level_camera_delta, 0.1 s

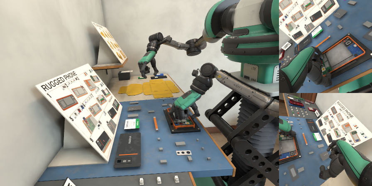R 44 180 775, 11 99 -11, -74 0 -67, 36, tips 15 12 112, 15 82 113, 7 44 74, -10 40 66, -22 39 59. L 165 327 561, 11 99 1, 99 -11 1, 35, tips 15 -12 111, 15 -80 111, 6 -44 74, -9 -40 66, -21 -39 60. Base. Camera 349, -3 32 95, 100 8 0

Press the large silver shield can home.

R489508505500504500487t502511495i502489495m500500500r500500500l500500500 L502490499499504497503t500500501i500493505m500500500r500500499l500500500 B500500500
